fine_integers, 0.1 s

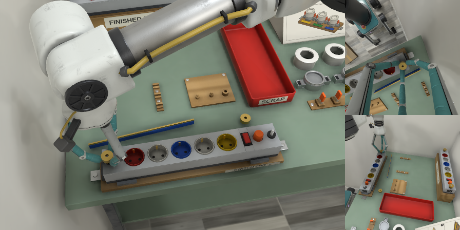R 476 184 75, 0 0 -100, 87 49 0, 21, tips 0 -16 200, 15 9 200, -15 8 200. Camera 125 138 645, 58 -14 -80, -27 -96 -2
47554,18404,7455,-15920,-27081,40,2071,0,-1608,19980,1495,893,20026,-1468,812,20015

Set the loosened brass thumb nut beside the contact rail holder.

47593,18455,7366,-11902,-29061,32,465,0,-1055,19779,783,437,19727,-725,416,19712
